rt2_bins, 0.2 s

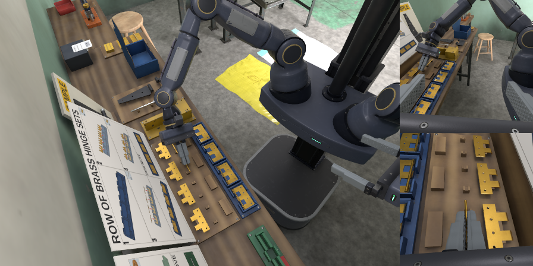R 573 -212 41, 33 68 -65, 94 -29 17, 2. L 383 174 301, -8 -95 -29, -99 9 -4, 110. Base. Camera 809 158 824, -37 -44 -82, -71 71 -6

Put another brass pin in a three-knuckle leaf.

0 110 134 136 128 128 128 254 128 128 128 128 128 128 0 128 128 128
